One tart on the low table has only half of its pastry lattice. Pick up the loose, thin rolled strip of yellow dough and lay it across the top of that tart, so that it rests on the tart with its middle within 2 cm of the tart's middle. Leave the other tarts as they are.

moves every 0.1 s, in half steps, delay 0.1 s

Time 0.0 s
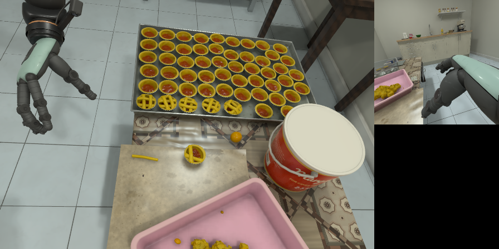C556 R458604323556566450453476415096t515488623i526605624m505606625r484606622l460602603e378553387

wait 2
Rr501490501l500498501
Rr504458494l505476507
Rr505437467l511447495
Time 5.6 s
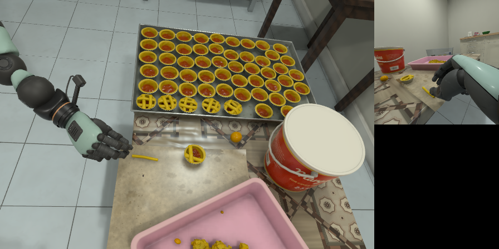C556 R483643326579562502534460415015t515532625i522562625m505561625r489540566l473537560e383581395

R524534500500504502500
R514530499
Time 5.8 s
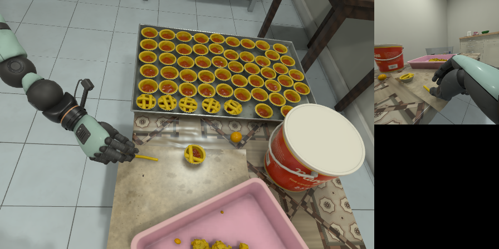C556 R486646325578562500532460414015t515532625i522562625m505561625r489540566l473537560e385581391

R508522497
R506514500
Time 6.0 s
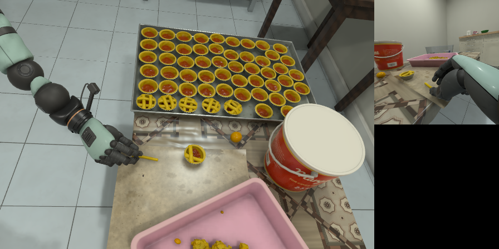C556 R488649325578563500532460414015t515532625i522562625m505561625r489540566l473537560e387581389

R502508502
Rt499499500
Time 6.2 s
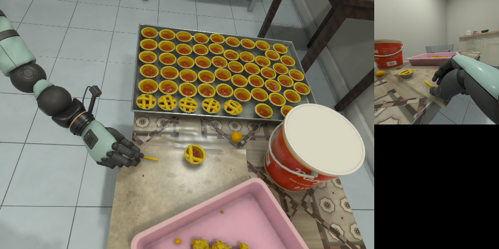C556 R489651325578563500532460414013t516533624i522562625m505561625r489540566l473537560e388581388

hold
Rt498497500
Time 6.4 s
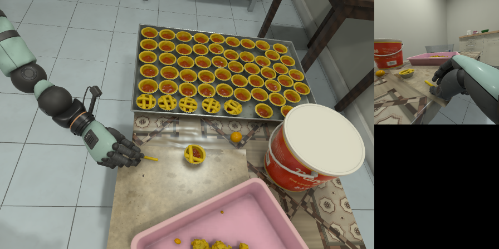C556 R489651325578563500532460414012t517534624i522562625m505561625r489540566l473537560e389581388

Ri500501500m500499500
R500504500t498502501i500498501m500496500
Ri500496501m500495500
R498506500t498502501m500495500
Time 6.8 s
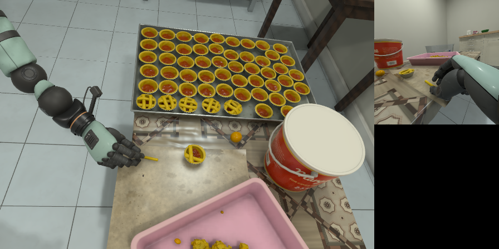C556 R489651325578563500532460414009t517536624i522561626m505559625r489540566l473537560e389581388

Rt498504500i499493499m500495500
Rt498504500i499493499m500494500
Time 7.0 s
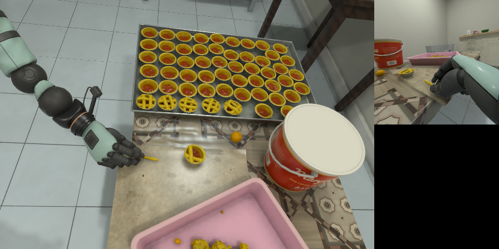C556 R489651325578563500532460414004t517538624i521558626m505556626r489540566l473537560e389581387

R498504500t499504500i499494500m500494500
R498504502t500505500i500495500m500494499
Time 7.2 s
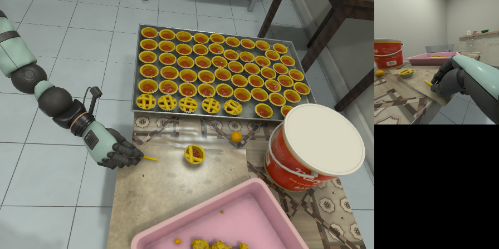C556 R489651325578562500532460414000t515541625i521554625m505554626r489540566l473537560e389581387

R498504504t500505500i499494499m500493499
R498502504t500506500
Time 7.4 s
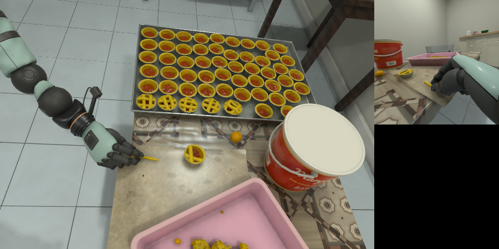C556 R489651325578562499532460414000t515541625i521552626m505553627r489540566l473537560e389581387

R498502504t501506498m500495498l500500499
R500496504t501511496i499493497m500493496r500500497l500500497
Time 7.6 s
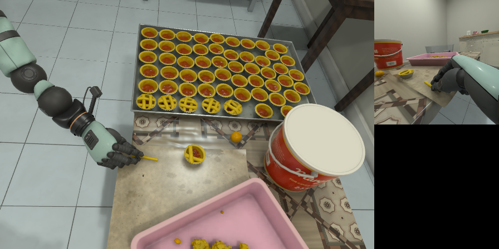C556 R489651325578563499532460414000t514541626i521551626m505552627r489540566l473537560e389581388

R500488504m500492496
R506472502500502500500t501510497m500494497r500500497l500500497
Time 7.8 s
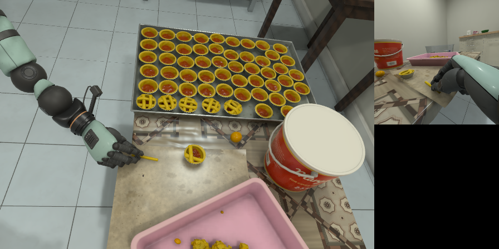C556 R489650325578563500532460414000t514541625i521550626m505551626r489540565l473537558e388581388

R516458499500502498500t501509498m500494498r500500497
R528446498500502496500l500501498
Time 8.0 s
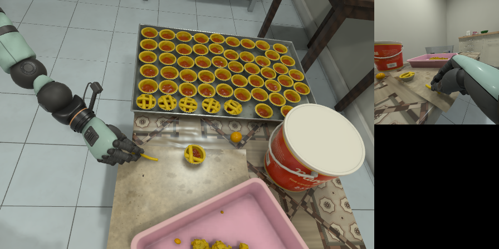C556 R490646325578563499531460414000t514541625i521550625m505550626r489540563l473537557e387581389

R534436498500504496500r500501498
R546436501500506494500
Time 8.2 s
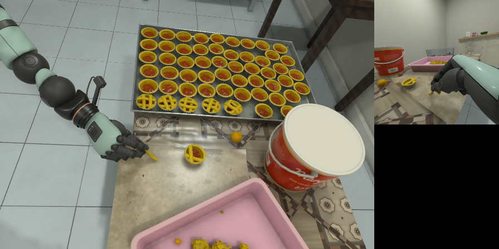C556 R493640325579562498530459414000t514541626i521550625m505550627r489540561l473538555e386581390

R560448504500508494500
R573462507500508496500
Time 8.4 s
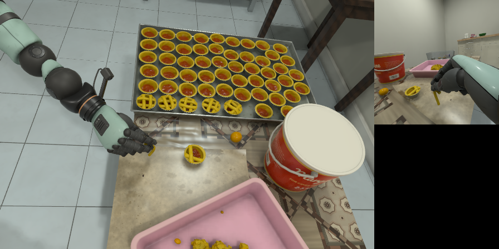C556 R499633325580560496527459413000t514541626i521550625m505550627r488541560l473538555e385581390

R579476514500506498500
R581486516500506498500
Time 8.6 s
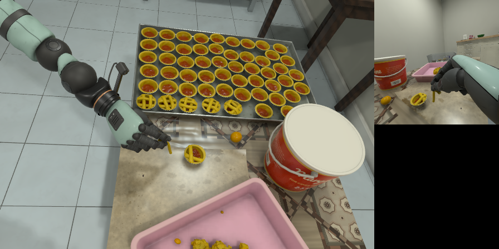C556 R507629326581559494524459412000t514541626i521550625m505550627r488541560l473538555e389581387

R581492514498508496500
R583496504500506498500
